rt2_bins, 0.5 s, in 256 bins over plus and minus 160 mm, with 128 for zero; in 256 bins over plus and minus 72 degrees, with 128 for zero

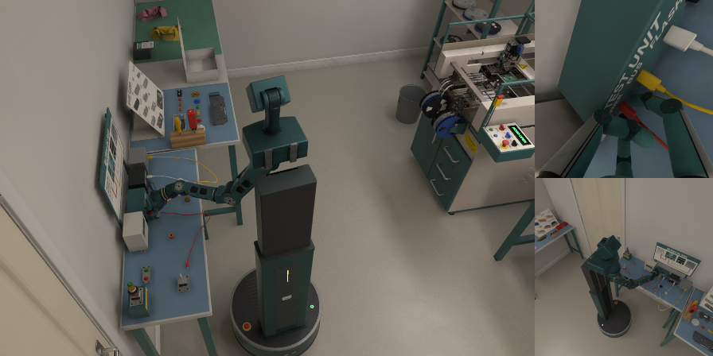R 346 542 901, 7 56 -83, -11 -82 -56, 31, tips 0 30 107, 16 9 150, -20 12 151. Base. Camera -1047 336 2606, 63 -18 -75, -30 -96 -1

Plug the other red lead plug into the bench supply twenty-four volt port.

0 120 118 144 128 128 131 208 128 87 153 130 129 117 127 129 117 128 128 128
